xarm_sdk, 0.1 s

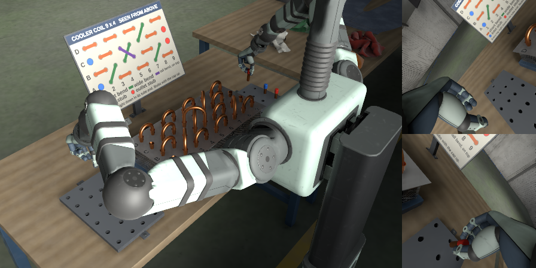R 539 -436 993, -11 1 -99, 99 -1 -11, 9, tips 14 13 105, 18 34 97, 4 35 94, -8 28 56. L 468 378 1114, -1 1 -100, -100 1 1, 18, tips 13 -4 104, 16 -35 98, 4 -35 94, -8 -27 57. Base. Camera -284 782 1838, 51 -59 -63, -75 -66 0
right.set_servo_cartesian([538.7, -435.6, 993.0, -173.4, -0.6, 89.4])
right.set_gripper_position(96)
right.move_thumb(13.6, 12.9, 105.2)
right.move_index(17.8, 34.1, 97.5)
right.move_middle(4.2, 35.1, 94.3)
right.move_ring(-8.0, 27.5, 56.5)
left.set_servo_cartesian([468.1, 378.5, 1114.4, 179.5, 0.4, -90.7])
left.set_gripper_position(189)
left.move_thumb(12.6, -4.4, 104.5)
left.move_index(16.3, -34.7, 97.6)
left.move_middle(4.2, -35.2, 94.4)
left.move_ring(-7.7, -27.3, 56.7)
base.move(0.0, 0.0, 0.0)

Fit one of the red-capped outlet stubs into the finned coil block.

right.set_servo_cartesian([530.3, -391.3, 1019.7, -173.2, -0.7, 89.5])
right.set_gripper_position(0)
right.move_thumb(12.6, 22.6, 104.2)
right.move_index(16.5, 31.7, 95.8)
right.move_middle(4.2, 31.7, 91.7)
right.move_ring(-7.9, 27.2, 57.0)
left.set_servo_cartesian([468.3, 378.6, 1114.4, 179.4, 0.4, -90.7])
left.set_gripper_position(186)
left.move_thumb(12.5, -4.7, 104.5)
left.move_index(16.3, -34.8, 97.7)
left.move_middle(4.2, -35.1, 94.4)
left.move_ring(-7.7, -27.4, 56.7)
base.move(0.0, -0.1, 0.0)
